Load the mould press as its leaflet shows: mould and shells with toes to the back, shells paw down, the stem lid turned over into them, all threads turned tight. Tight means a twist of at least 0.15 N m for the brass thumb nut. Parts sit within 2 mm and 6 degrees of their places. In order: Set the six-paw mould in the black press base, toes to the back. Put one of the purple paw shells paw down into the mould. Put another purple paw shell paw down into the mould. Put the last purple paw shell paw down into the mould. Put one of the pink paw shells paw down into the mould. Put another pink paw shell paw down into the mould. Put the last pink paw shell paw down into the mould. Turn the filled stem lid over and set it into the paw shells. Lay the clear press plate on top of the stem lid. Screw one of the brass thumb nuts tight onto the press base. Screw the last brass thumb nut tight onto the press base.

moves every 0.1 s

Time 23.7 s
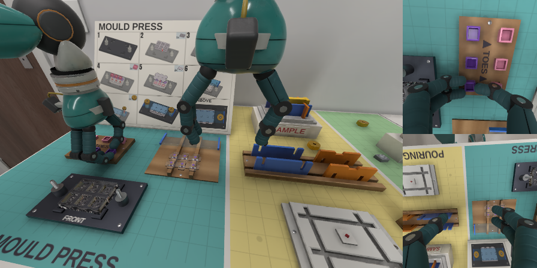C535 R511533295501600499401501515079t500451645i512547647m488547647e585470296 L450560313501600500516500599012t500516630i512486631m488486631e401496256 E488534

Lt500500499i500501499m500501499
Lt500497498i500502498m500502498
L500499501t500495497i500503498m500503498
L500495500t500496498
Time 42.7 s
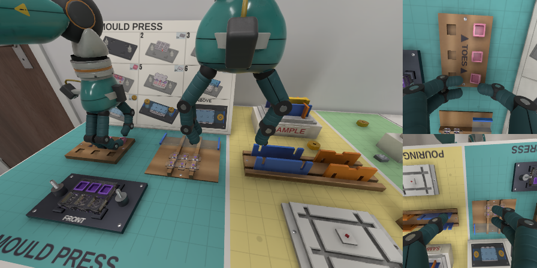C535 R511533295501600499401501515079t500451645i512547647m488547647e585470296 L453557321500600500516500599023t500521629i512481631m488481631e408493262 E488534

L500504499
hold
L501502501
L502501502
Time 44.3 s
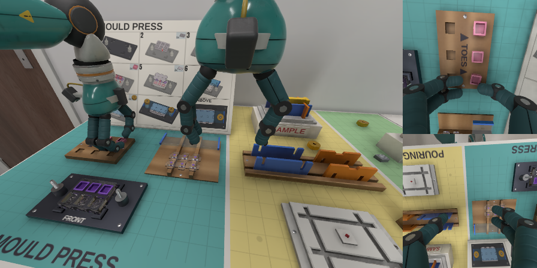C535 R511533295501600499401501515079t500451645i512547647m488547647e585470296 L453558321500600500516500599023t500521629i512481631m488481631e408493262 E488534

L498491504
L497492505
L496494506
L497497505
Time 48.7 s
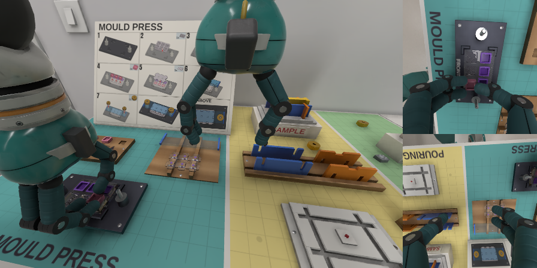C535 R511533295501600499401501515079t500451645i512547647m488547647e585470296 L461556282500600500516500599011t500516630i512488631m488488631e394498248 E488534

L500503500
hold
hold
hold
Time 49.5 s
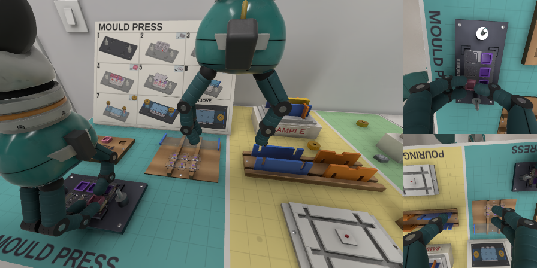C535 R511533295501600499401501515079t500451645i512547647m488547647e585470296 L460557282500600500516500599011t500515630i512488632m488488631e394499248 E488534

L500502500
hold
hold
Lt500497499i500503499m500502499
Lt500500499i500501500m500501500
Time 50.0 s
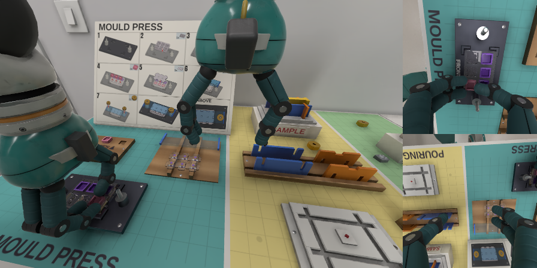C535 R511533295501600499401501515079t500451645i512547647m488547647e585470296 L460558282500600500516500599011t500515630i512488632m488488631e394499248 E488534

Lt500502500i500498500m500498500
Lt500503500i500497500m500497500
Lt500506500i500492500m500493500
Lt500504500i500494499
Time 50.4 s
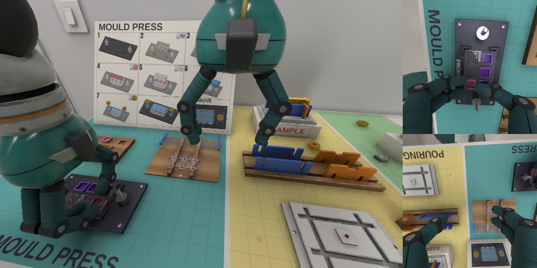C535 R511533295501600499401501515079t500451645i512547647m488547647e585470296 L460558282500600500516500599017t500519630i512485632m488485631e394499248 E488534

Lt500502500
hold
hold
Lt500499500
L499494501
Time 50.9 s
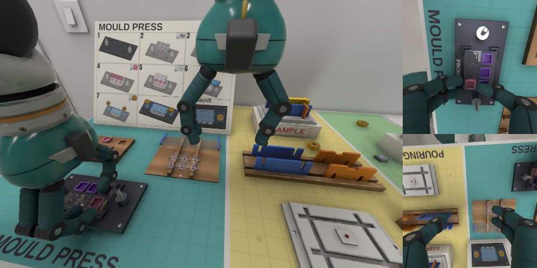C535 R511533295501600499401501515079t500451645i512547647m488547647e585470296 L460558282500600500516500599023t500521630i512481631m488481631e394499248 E488534

L499482501
L495477512t500501500
L487481532t500501500
L480489546
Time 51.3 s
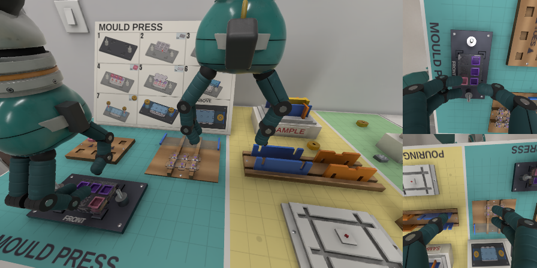C535 R511533295501600500401501515079t500451645i512547647m488547647e585470296 L458550288500600500516500599023t500521630i512481631m488481631e393494250 E488534

L478495552
L478499554
L477499554
L478501551
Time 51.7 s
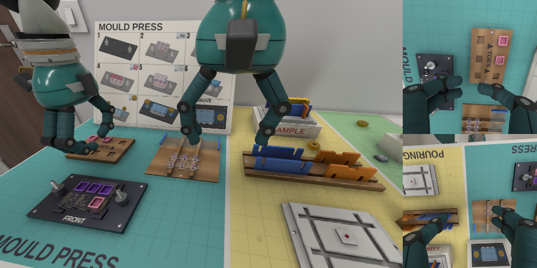C535 R511533295501600499401501515079t500451645i512547647m488547647e585470296 L448549311500600499516501599023t500521630i512481631m488481631e398490256 E488534

L481505545501500500500
L487511532
L493516516501500500500
L498515505
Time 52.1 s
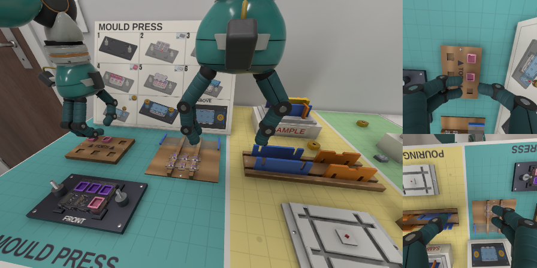C535 R511533295501600499401501515079t500451645i512547647m488547647e585470296 L442553325500600499516501599023t500521630i512481631m488481631e405490261 E488534

L500508501
hold
L500501500
hold
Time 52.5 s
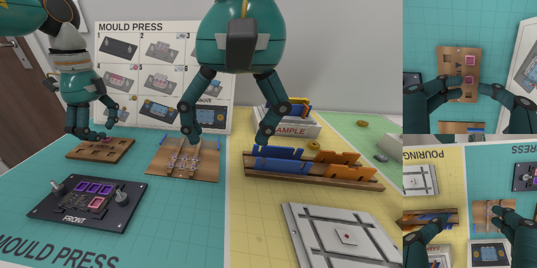C535 R511533295501600499401501515079t500451645i512547647m488547647e585470296 L442555326500600500516500599023t500521630i512481631m488481631e405490261 E488534

L500504499
L500510498
L500513498
L500512500
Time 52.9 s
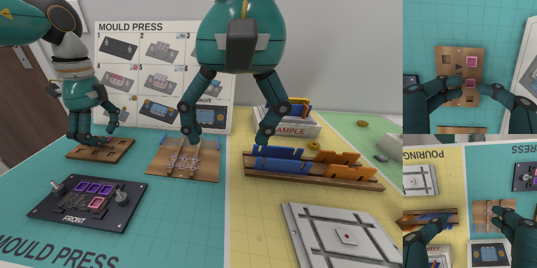C535 R511533295501600499401501515079t500451645i512547647m488547647e585470296 L442558325500600500516500599023t500521630i512481631m488481631e405492260 E488534

L500508501t500495500i500505500m500506499
hold
Lt500495500i500505500
Lt500497500i500505500m500505500
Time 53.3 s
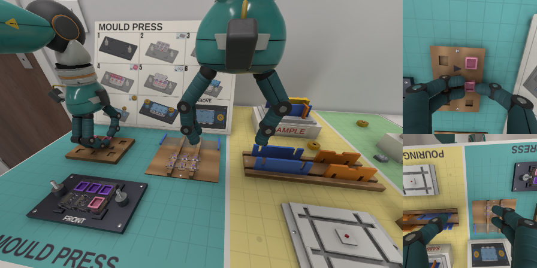C535 R511533295501600499401501515079t500451645i512547647m488547647e585470296 L442560325500600500516500599014t500516630i512485631m488486630e406493260 E488534

Lt500502500i500505500m500502500
Lt500501499i500501499m500500499
Lt500498498i500501499m500501499
Lt500496498m500501499
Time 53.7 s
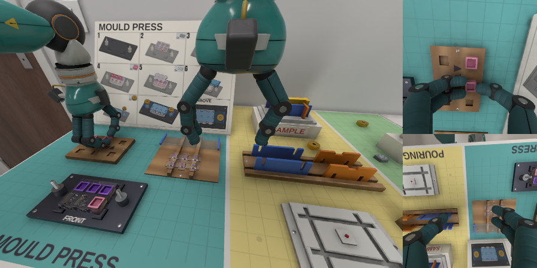C535 R511533295501600499401501515079t500451645i512547647m488547647e585470296 L442560325500600500516500599013t500517629i512487631m488487630e406493260 E488534

L500498500t500498499i500500499
L500493500
L500484499i500501499
L500473497t500498499
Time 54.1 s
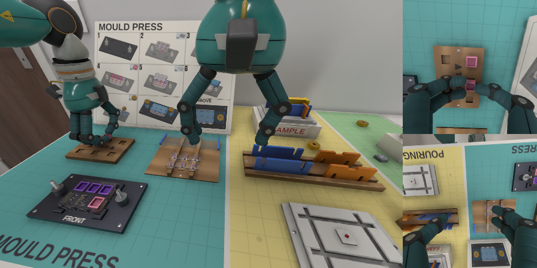C535 R511533295501600499401501515079t500451645i512547647m488547647e585470296 L442557325500600500516500599012t500516629i512487630m488487630e405492260 E488534

L504471485t500497499i500503499m500503499
L511480465
L515491450
L517497445t500496499i500503499m500504499
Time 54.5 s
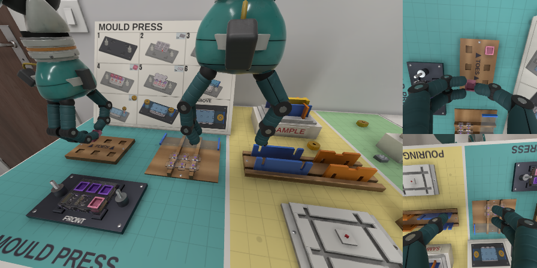C535 R511533295501600499401501515079t500451645i512547647m488547647e585470296 L446548312500600501516499599012t500516629i512487630m488487630e397489255 E488534

L517500444t500496498m500504498
L517502444i500504499
L515505451499501500500t500495498m500505498
L511510464
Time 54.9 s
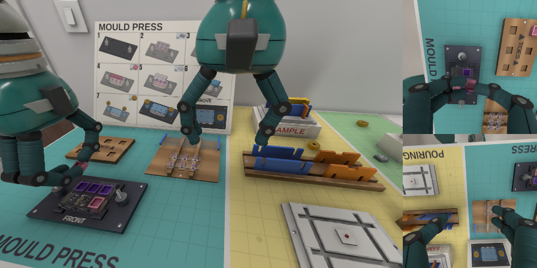C535 R511533295501600499401501515079t500451645i512547647m488547647e585470296 L453549289500600501516499599011t500516629i512487631m488487630e390492248 E488534

L507514478499500500500
L503517490
L501515497
hold
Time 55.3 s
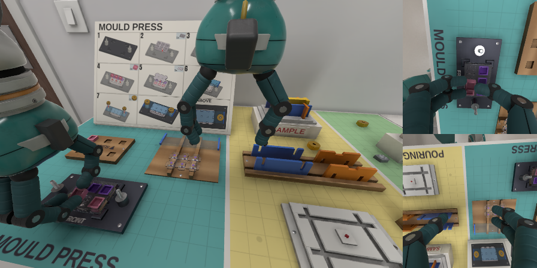C535 R511533295501600499401501515079t500451645i512547647m488547647e585470296 L455555283500600500516500599011t500516630i512487631m488487631e389496246 E488534

hold
L500500500
hold
L500501500499500500500
L500501500498500500500
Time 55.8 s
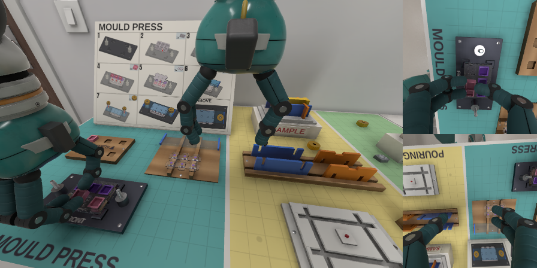C535 R511533295501600499401501515079t500451645i512547647m488547647e585470296 L455555283500600499516501599011t500516630i512487631m488487631e390496246 E488534

L501502499497501501500
L501503500
L500504500500500500500
L500504500
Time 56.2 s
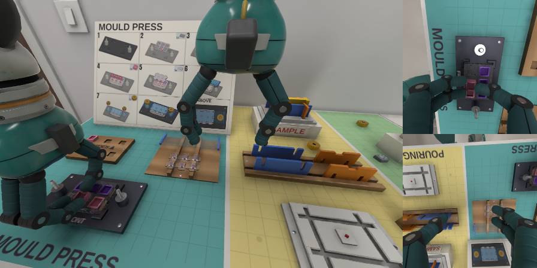C535 R511533295501600499401501515079t500451645i512547647m488547647e585470296 L455556283499600497517503598011t500516630i512487631m488487631e390496246 E488534

L500503500
L500502500
Li500504498m500506497
L500501500
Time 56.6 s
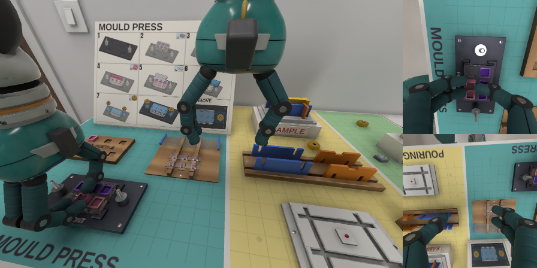C535 R511533295501600499401501515079t500451645i512547647m488547647e585470296 L455557283500600497517503598011t500516630i512487631m488487631e390497246 E488534

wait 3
Lt500498499i500502499m500503498
Lt500501500i500501500m500501500
Lt500502500i500498500m500498500
Lt500503500i500497500m500497500
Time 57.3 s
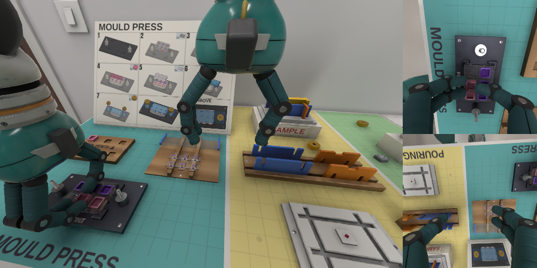C535 R511533295501600499401501515079t500451645i512547647m488547647e585470296 L455558283500600497517503598013t500517630i512487631m488487631e390497246 E488534

Lt500504500i500495500m500495500
Li500495500m500495500
Lm500496500
hold
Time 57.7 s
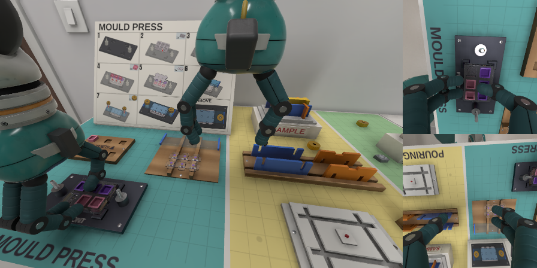C535 R511533295501600499401501515079t500451645i512547647m488547647e585470296 L455558283500600497517503598022t500520630i512481631m488481631e391497246 E488534

hold
hold
L500494500
L499482501
L493477512
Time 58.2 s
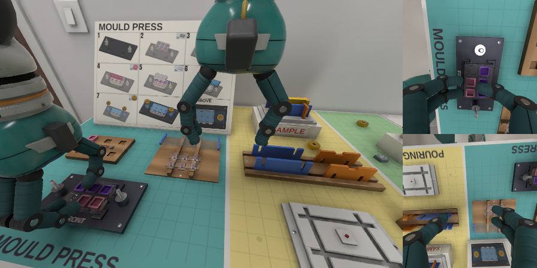C535 R511533295501600499401501515079t500451645i512547647m488547647e585470296 L455554283500600497517503598022t500520630i512481631m488481631e390495246 E488534

L484481532
L476490547500499500500
L472495555501499499500
L471499557
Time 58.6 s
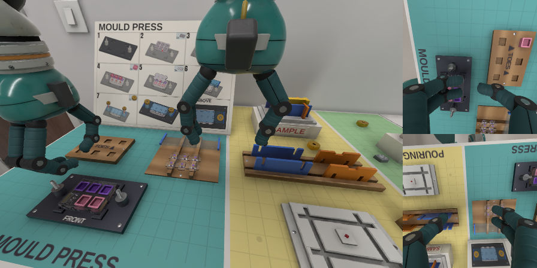C535 R511533295501600499401501515079t500451645i512547647m488547647e585470296 L445549301500600498516502599022t500520630i512481631m488481631e391490250 E488534

L471500557502500500500
L473502552
L477506543
L484511531
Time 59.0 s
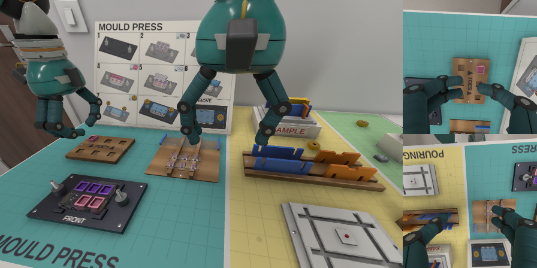C535 R511533295501600500401501515079t500451645i512547647m488547647e585470296 L434550323500600499516501599022t500520630i512481631m488481631e399488257 E488534

L492516516
L498515505502499500500
L500509501
hold
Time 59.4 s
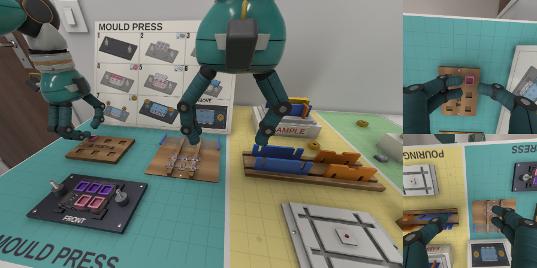C535 R511533295501600499401501515079t500451645i512547647m488547647e585470296 L432555327500600500515500599022t500520630i512481631m488481631e402489259 E488534

L500500500
hold
L500503499
L500509499500501500500
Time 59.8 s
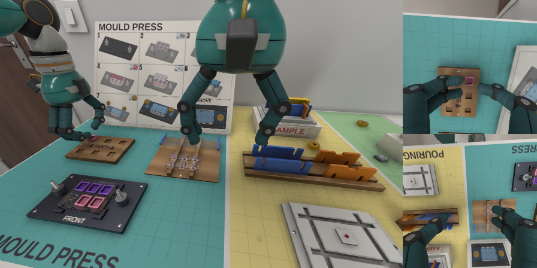C535 R511533295501600499401501515079t500451645i512547647m488547647e585470296 L432556327500600500515500599022t500520630i512481631m488481631e402490259 E488534

L500512499
L500511499
L500508500t500493500i500506500m500505500
L500504500
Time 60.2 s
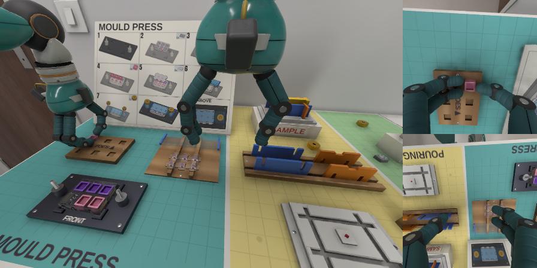C535 R511533295501600499401501515079t500451645i512547647m488547647e585470296 L432560327500600500516500599017t500517630i512484631m488483631e402492258 E488534

Li500506500m500505500
Lt500502500i500506500m500505500
Lt500501499i500501499m500501499
Lt500498498i500502498m500501499
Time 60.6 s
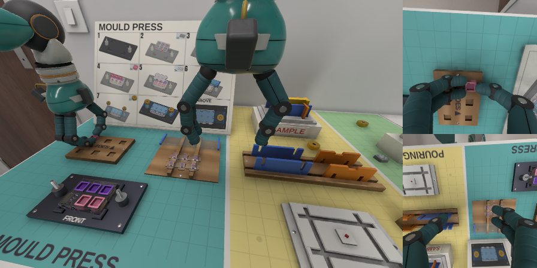C535 R511533295501600499401501515079t500451645i512547647m488547647e585470296 L432560327500600500516500599013t500517630i512487631m488487631e402492258 E488534

Lt500495497i500502498m500501499
Lt500495497i500503498m500502498
L500497500t500495497i500504498m500504498
L500493500t500495498
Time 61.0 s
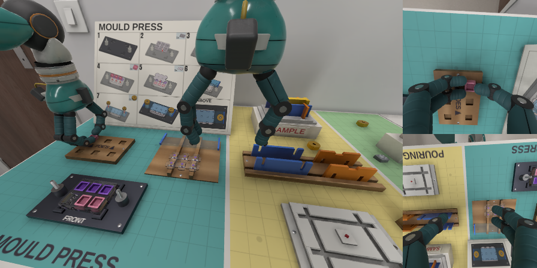C535 R511533295501600499401501515079t500451645i512547647m488547647e585470296 L432559327500600500516500599011t500515629i512487631m488487630e402492258 E488534

L501483499m500503499
L501472497i500505498
L506471484
L514481464e478499484
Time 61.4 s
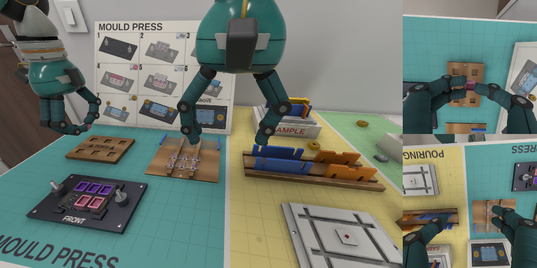C535 R511533295501600499401501515079t500451645i512547647m488547647e585470296 L434549322500600501516499599011t500515629i512487631m488487630e398487257 E488534

L520492449
L522498444
L522499444
L522502445499500501500
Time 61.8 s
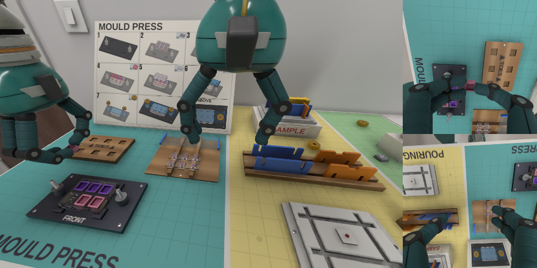C535 R511533295501600499401501515079t500451645i512547647m488547647e585470296 L443548298500600501516499599011t500515629i512487631m488487630e389489248 E488534

L520505451
L515509463
L509514477
L504518490
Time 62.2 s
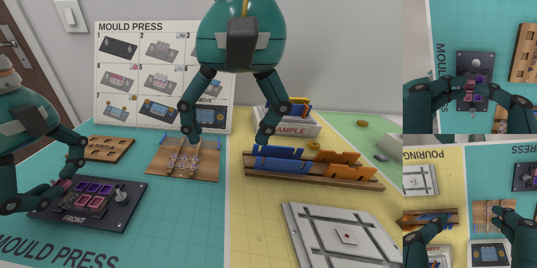C535 R511533295501600499401501515079t500451645i512547647m488547647e585470296 L449552284500600500516500599011t500515629i512487631m488487630e386493243 E488534

L502515497
L501507500
hold
hold
L500502500
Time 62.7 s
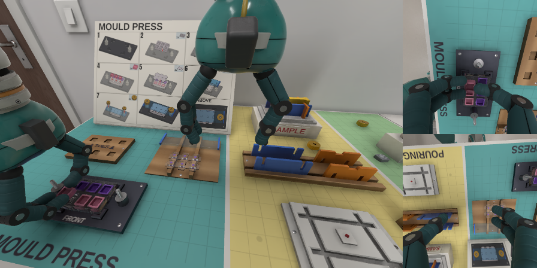C535 R511533295501600499401501515079t500451645i512547647m488547647e585470296 L449555284500600500516500599011t500515629i512487631m488487630e387495243 E488534

L499503500
L499504500
L500504500
L500504500
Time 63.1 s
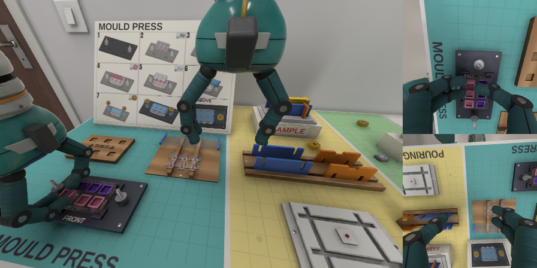C535 R511533295501600499401501515079t500451645i512547647m488547647e585470296 L449556284500600500516500599011t500515629i512487631m488487630e387496242 E488534

L500504500
L500503500
L500502500
Lt500496499i500506497
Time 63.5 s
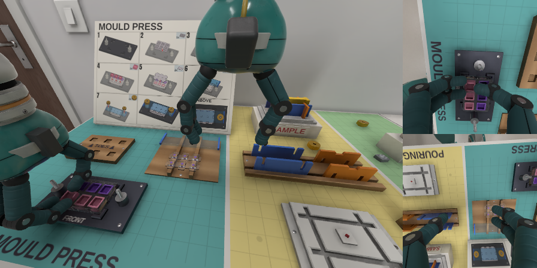C535 R511533295501600499401501515079t500451645i512547647m488547647e585470296 L449558284500600500516500599011t500515629i512487631m488487630e387496242 E488534

hold
hold
Lt500498499i500503499m500501500
Lt500500499i500499500m500499500
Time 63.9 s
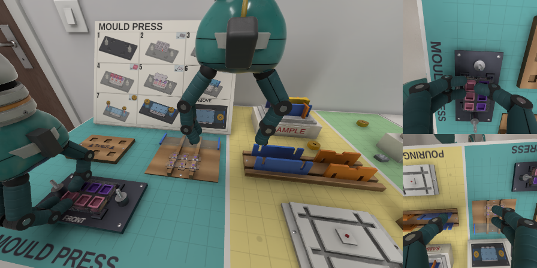C535 R511533295501600499401501515079t500451645i512547647m488547647e585470296 L449558284500600500516500599011t500515630i512487631m488487630e387496242 E488534

Lt500502500i500498500m500498500
Lt500503500i500497500m500497500
Lt500505500i500494500m500495500
hold
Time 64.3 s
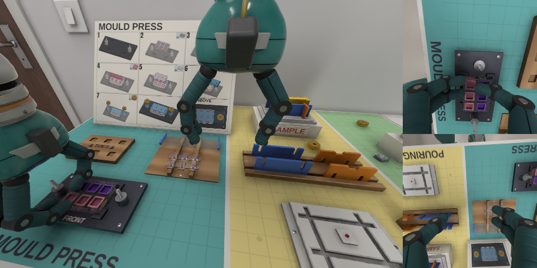C535 R511533295501600499401501515079t500451645i512547647m488547647e585470296 L449558284500600500516500599017t500518629i512484631m488484630e387496242 E488534

Lt500502500
hold
R495502503 L500494500
R487506508 L500484500
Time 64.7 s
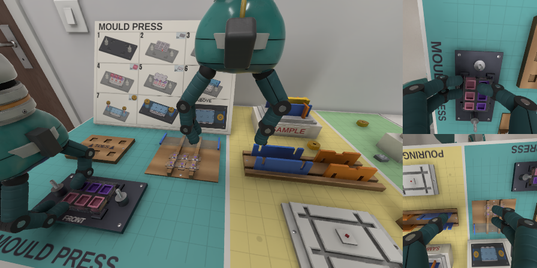C535 R510533295501600499401501515079t500451645i512547647m488547647e584470297 L449557284500600500516500599022t500520629i512481631m488481630e387496242 E488534

R476510515e476504505 L497473502
R466514522e466506506 L492462505
R464517523 L485458510i500500499
R470521519 L478461514
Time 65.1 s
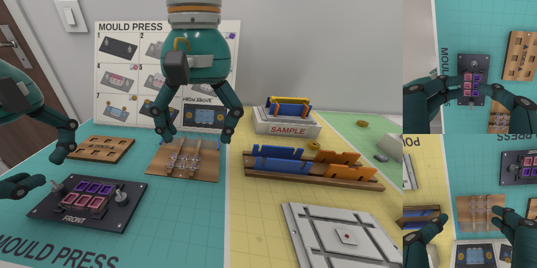C535 R498539303501600499401501515079t500451645i512548647m488547647e571474299 L446542286500600500516500599022t500520629i512481631m488481630e384488243 E488534

R480521513 L478469514
R490520506 L484479511
R497514502 L491489506
R500506500 L496496503500500500500
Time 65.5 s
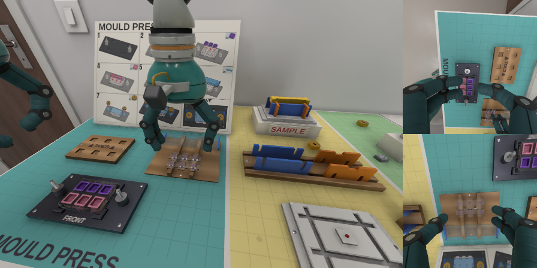C535 R492547307501600499401501515079t500451645i512548647m488547647e565478299 L438532291500600500516500599022t500520629i512481630m488481630e382481242 E488534

L499499501
R500500500
R500500500500501500500
hold
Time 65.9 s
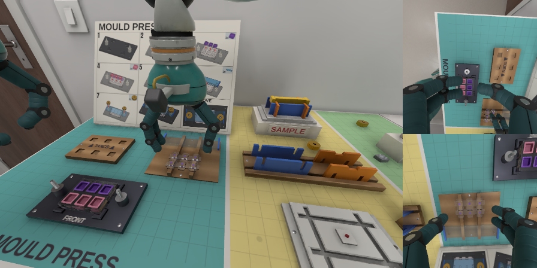C535 R492548307501600500401501516079t500451645i512548647m488547647e565479299 L438532291500600500516500599022t500520629i512481630m488481630e382481242 E488534

R500500500
Lt500502503i500498503m500497503
Lt500512510i500487511m500486511
Lt500533517i500467517m500466517
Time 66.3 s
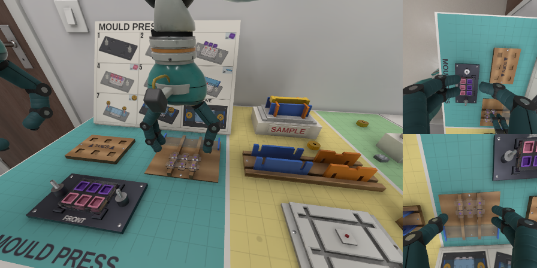C535 R492548307501600500401501516079t500451645i512548647m488547647e565479299 L438532291500600500516500599038t500528637i512473638m488473638e382481242 E488534

Lt500544513i500458513m500458513
Lt500538505i500464505m500464505
Lt500522500
Lt500512498i500487498m500488498
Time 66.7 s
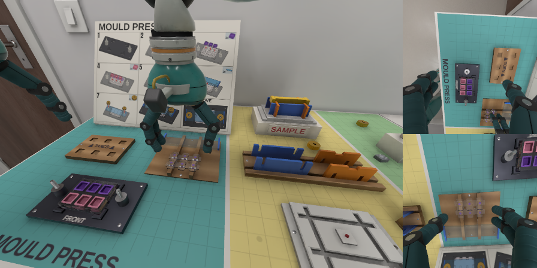C535 R492548307501600500401501516079t500451645i512548647m488547647e565479299 L438532291500600500516500599123t500572647i512432648m488431648e382481242 E488534

Lt500505499i500493499m500493499
hold
R499504499t500503500i500498500m500498500
R499512498500499500500t500504500i500497500
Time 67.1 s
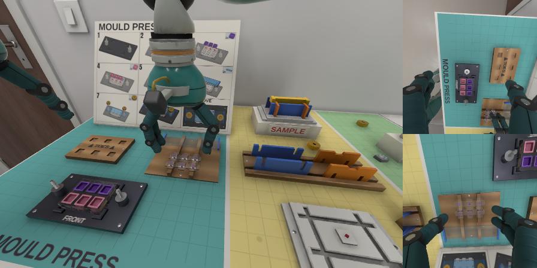C535 R492549307501600500401501516077t500453645i512547647m488547647e565479299 L438532291500600500516500599126t500575646i512426647m488426647e382481242 E488534

R499517498t500502500i500499500m500499500
R499516499t500499500
R500513500
R500512500
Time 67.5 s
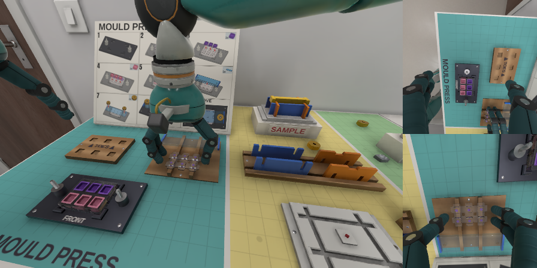C535 R492556306501600500401501515076t500453645i512546647m488546647e564483298 L438532291500600500516500599126t500575646i512426647m488426647e382481242 E488534

R500509500t500507500i500492500m500492500
Rt500511500i500488500m500488500
Rt500511500i500488500m500488500
Rt500501500i500499500m500500499
Rt500502500
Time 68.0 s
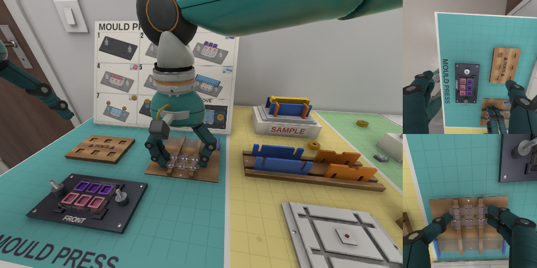C535 R492557306501600500401501515065t500457646i512540647m488540647e564484298 L438532291500600500516500599126t500575646i512426647m488426647e382481242 E488534

Rm500501500
R500497500t500505499i500497499m500497500 L501498503503502496500t500492500i500509500m500509500
R500492500t500504499 L503494509507506488500t500488500i500512500m500512500
R499482500 L505489515511510478500t500489499i500511499m500511499
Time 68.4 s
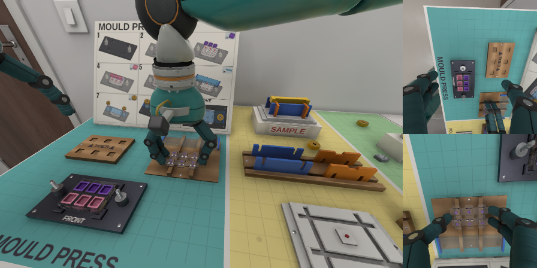C535 R492555306501600500401501515064t500459645i512540646m488540647e564483298 L439530294512599506521491597112t500565646i512436647m488436647e380482239 E488534

R498469501t500503500i500497500 L507485522516514468500t500491499i500510499m500510499
R495463504494505504500 L508483526520516463500t500493500i500511500m500511500
R492467509483515510500 L508482528522516461500t500494500i500512500m500512500
R489472513474523515500e510504499 L509482530522516461500t500494500i500512500m500512500
